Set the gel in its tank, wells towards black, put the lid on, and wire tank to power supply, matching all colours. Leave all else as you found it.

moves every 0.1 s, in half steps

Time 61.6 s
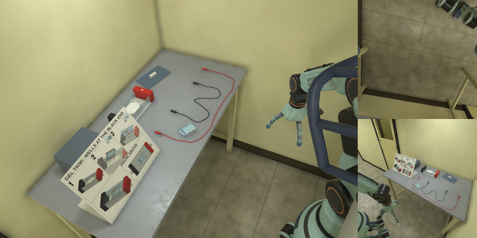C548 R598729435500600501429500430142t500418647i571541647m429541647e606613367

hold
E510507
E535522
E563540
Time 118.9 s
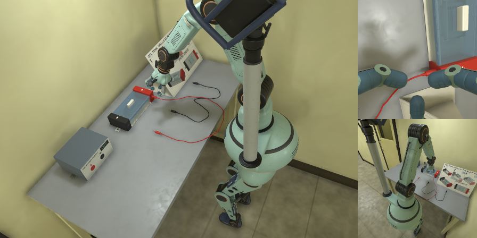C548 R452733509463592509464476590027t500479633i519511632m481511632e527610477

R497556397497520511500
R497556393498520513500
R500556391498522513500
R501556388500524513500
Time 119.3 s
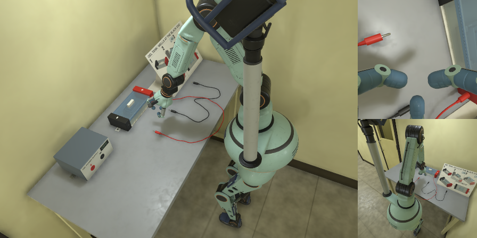C548 R452746485457589515482475595027t500479633i519511632m481511632e519613470

R500548400502522512500
R503542412502518512500
R504534432501514511500
R504526448500512509500
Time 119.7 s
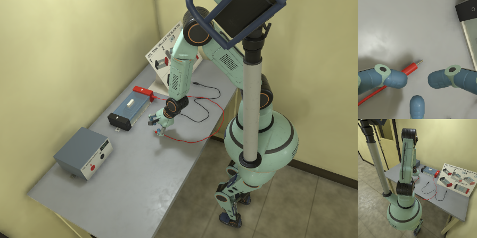C548 R453755468452585523497472596027t500479633i519511632m481511632e508618459

R501514472
R501504493
R500500500500500500500
hold
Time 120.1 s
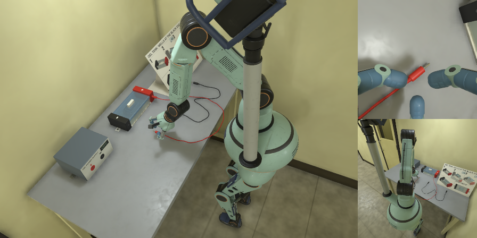C548 R453756466451584524500472596027t500479633i519511632m481511632e506620456

R500500500
R499502503
R494512510t500503498i497498498m503498498
R489522517498502501500t500500499i500499500m501500500
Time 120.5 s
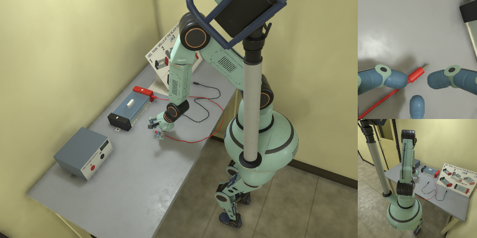C548 R452758467451584524499472596024t500480632i518510632m482510632e505621457

R486530521t500503498i496498498m504498498
R488534520t500505498i493496496m507496496
R491534514500502500500t500507497i490495494m509495494
R495532507t500499501i500500501m500500501
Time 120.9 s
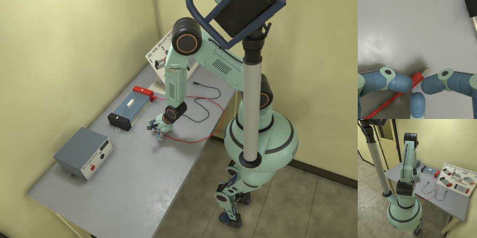C548 R449765471452584524501473596010t500485629i510506628m490506627e498627459

R497526504t500496503i505503504m494503504
R501518502m494504505
R500510500m494502504
R500504500m498501501
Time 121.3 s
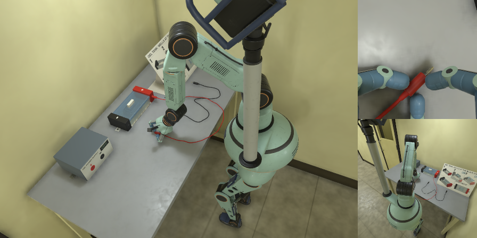C548 R449768471451584524501473596022t500481632i516510632m483510632e494631460

hold
hold
hold
R500504500
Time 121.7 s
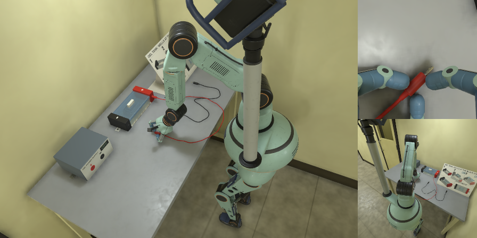C548 R449768471451584524501473596022t500481632i516510632m483510632e494631460

Rt500499501
Rt500498501
hold
Rm500500501
R500504500
Rt500504501i496498501m504498501
R500506500m504497500
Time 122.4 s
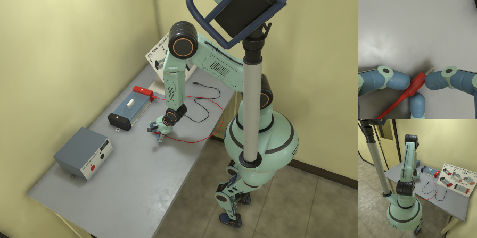C548 R449768471452584524501473596018t500483633i515509633m485509633e494631460

Rt500505500i496497500m504497500
R501506502t500504500i500499500m504497500
Rt500500499i498499499m501499499
Rt500501498i496497497m503498497
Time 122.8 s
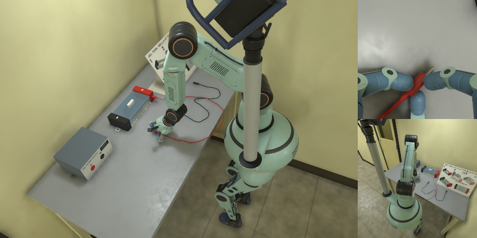C548 R449769471451584524501473596014t500486632i514509633m488508633e494631460

R500508500i495497497
Ri496497498
R500506500t500501500
hold
Ri498499500m502497498
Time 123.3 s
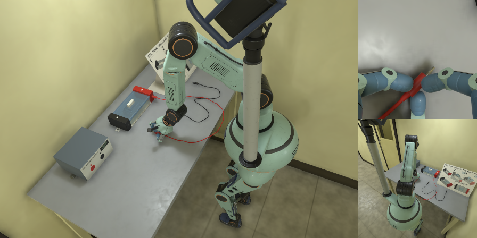C548 R449769471451584524501473596012t500486632i512507631m488508632e494631460

hold
R500508500
Ri499500501
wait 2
R493490492503500501500t500502499m503496497
R485474481505500504500
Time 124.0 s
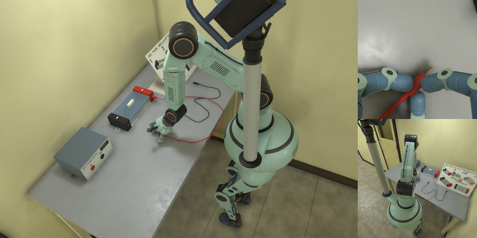C548 R448767470451583525501472596012t500486632i512507631m488508632e495630459

R470464466506500506500t500504498i498499500m504495497
R458466452506500506500i497499499m505495496
R445472436504500507500i497498499m506494496
R433478422504500507500t500505497i497498499m507494495
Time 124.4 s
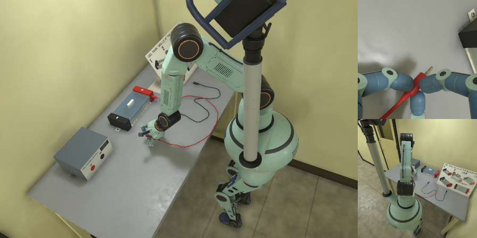C548 R438760458447580528503469595010t500486632i510506631m488507632e497628451

R429484415504498507500
R427488415502498508500
R427492415502500508500t500506496m507493494
R426496413502500508500i499500500
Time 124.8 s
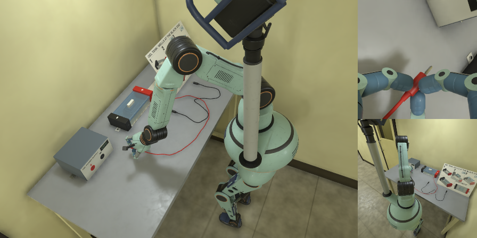C548 R422758439443577529505467594010t500486632i509505631m488507632e495632440

R423498412502500508500m507492494
R422500415502500508500t500507495i498499499m508491492
R423504416502500508500t500508495i497499499
R428508425503502505500t500508494m509490491
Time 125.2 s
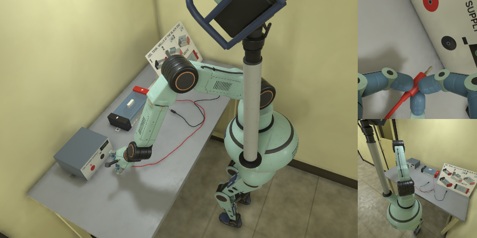C548 R405758420439573531507466594009t500486632i509505630m488507633e490643429

R433512439502502504500
R441514454500502504500
R451514468
R463512477501500502500
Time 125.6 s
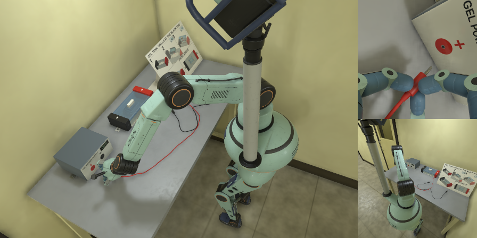C548 R393761411439572533509465593009t500486632i509505630m488507632e486655422

R478506489t500507495i500500501m508490492
Rt500506496i501501502m506491493
Rt500506495
Rt500507495
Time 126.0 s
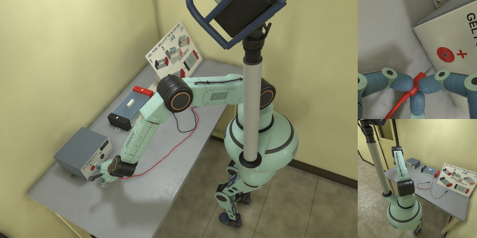C548 R391761410439572533509465593010t500486632i509506631m488507633e485658421

R498500501i501500501m507492493
R489496506498504496500
R482492512496506493500
R480492513496506493500
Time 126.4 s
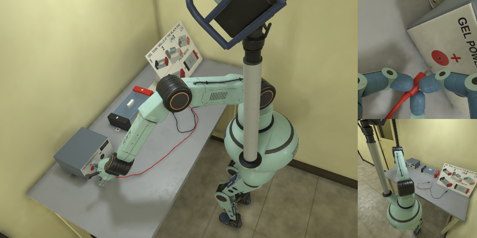C548 R389760412442574534511466593010t500486632i510506632m488507632e484658422

R481496510497504495500
R484498509
R486498508
R488500507
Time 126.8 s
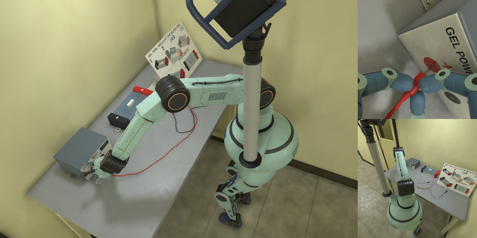C548 R385760414444576534511467594010t500486632i510506632m488507632e482660424

R489500506
hold
R498500501
hold
hold
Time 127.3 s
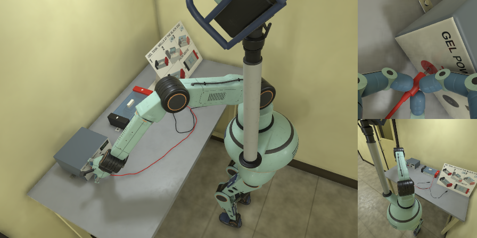C548 R384760414444576534511467594010t500486632i510506632m488507632e482661424

R498500501505500509500t500510493i496498498m510489490
R496500502509498516500t500512490i492495495m513487486
R496502502511498521500m514487486
R496500505513498525500t500514490m515487485
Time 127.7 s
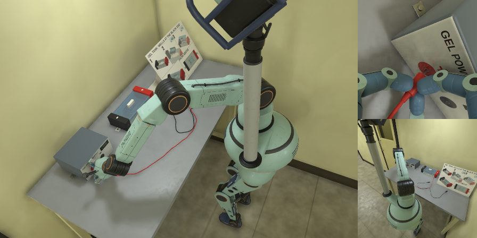C548 R384760415435566538515462591008t500486632i507504630m488506632e482662422

R494502506513498525500t499513490i496497498m514487486
R493500504513498525500t499514490i496497498m515487485
R493500504513498525500t499513490i497499499
R493500504511498521500i498499499
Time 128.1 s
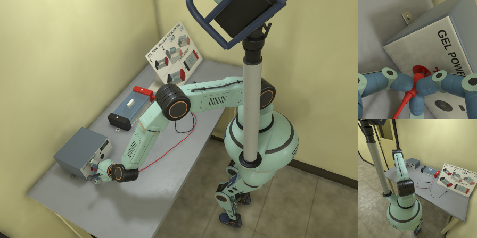C548 R383759415424549542521457588008t500486632i507504630m488506632e482666420

R488500507508498514500t499515488i496498498m516486483
R483500511t499516487i494496496m518485481
R480500513t499517486i493495496m520484479
R478500514t499517487m520485480
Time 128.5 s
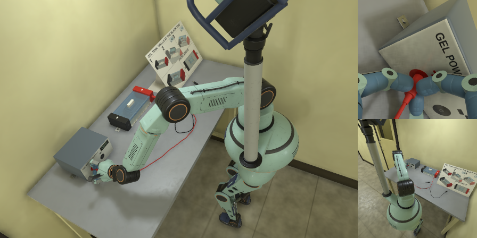C548 R381759416422545542522456587008t500486632i506504629m487506632e481668419

R480500513t499517487i494496497
R479498511t500516489i487492487m521489482
R479498511
hold
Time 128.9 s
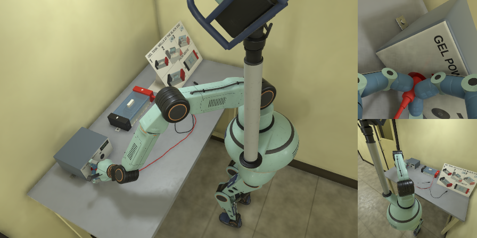C548 R380759417422545542521456587007t500486632i504503626m487505632e481669420

Ri489493492m522490483
hold
Rt500512492i492495494m517492488
R492500507t500504497i497498498m507497496
R497500504t500499500i501501500m499500500
R502500499t500497500i503502500m497501500
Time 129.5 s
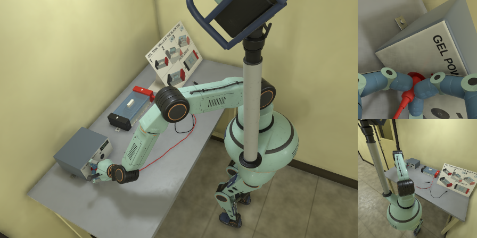C548 R380759417421545543522456587007t500485632i504502626m487506632e481669420

R507500496t500495500i505503501m495502500
R511498494t500493500i511506504m494504500
R514492492t500495500i510506505m497504500
R521480493496500497500t500498500i508505505m499503501
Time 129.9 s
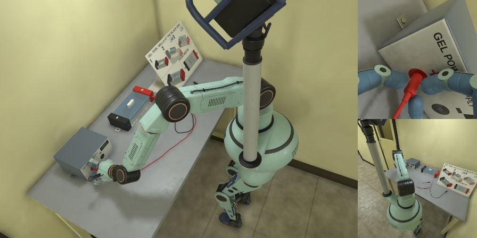C548 R382758416421545543522456587023t500478632i513508629m481509632e482667419

R527466495492502498500
R541462508488506495500i503501502
R555464522488510491500
R565472545487514489500
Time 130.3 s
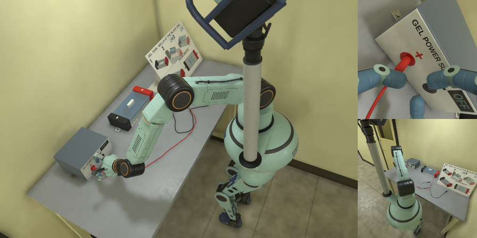C548 R391751417425551542523462589027t500478632i518510632m481511633e487654421

R572480566489516488500
R573488581488518486500
R573494588488522486500
R572498591491522487500
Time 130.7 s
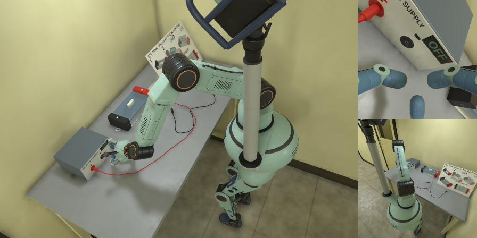C548 R407748433435561545532468589027t500478632i518510632m481511633e492640430

R570502592492522486500
R569504590492522486500
R570504592492524489500
R568504593492524489500
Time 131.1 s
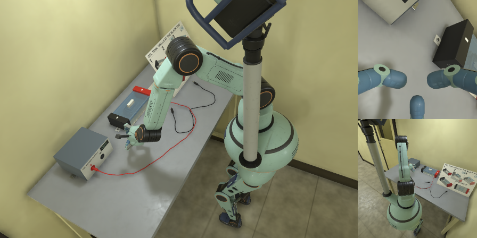C548 R423749453448570550543470585027t500478632i518510632m481511633e496631440

R568506593493524488500
R569508590493524488500
R570508592493524490500
R569508590493524490500
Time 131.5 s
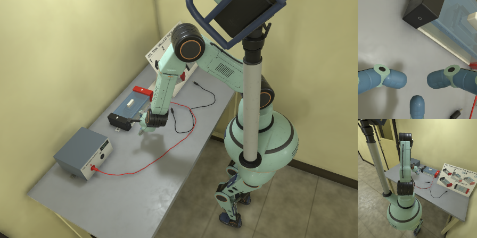C548 R438751473463576553555472579027t500478632i518510632m481511633e499626450

R571508589493524490500
R569510586493524490500
R562510578493522492500
R556510570494520494500
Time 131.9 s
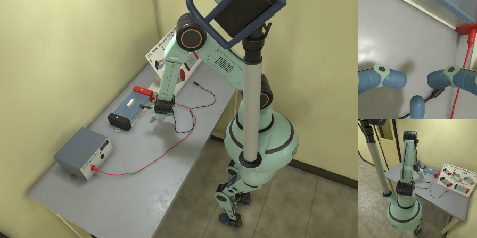C548 R454753492477581554566472570027t500478632i518510632m481511633e502623461

R547510558494518494500
R538510545495516496500
R528508530496512497500
R516504517
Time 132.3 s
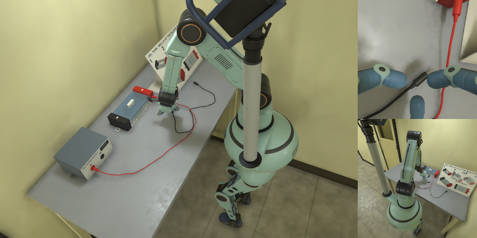C548 R463756503486584552573473563027t500478632i518510632m481511633e504623468

hold
R500500500
hold
R499502503t500501500m501500500
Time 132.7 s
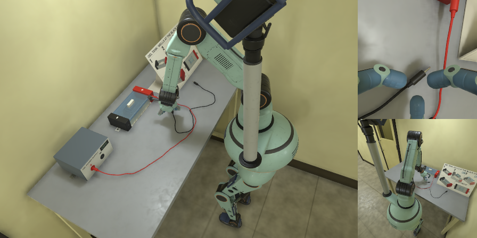C548 R463756504486584553573473563027t500478632i518510632m481511633e504623468

R506512511t500504498i495497497m506497497
R513522520t500501500i499500500m501500500
R515530524500502500500t500505498i493496496m507496496
R515536524t500499501i501501501m499500501
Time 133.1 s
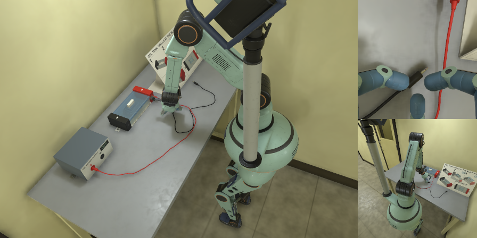C548 R466761508487584553573473562018t500482631i514508630m486508630e501626471

R511536517t500503499i495498498m505497498
R507534508t500499502i503502503m497502503
R502528504m497502502
R501520502t500498501
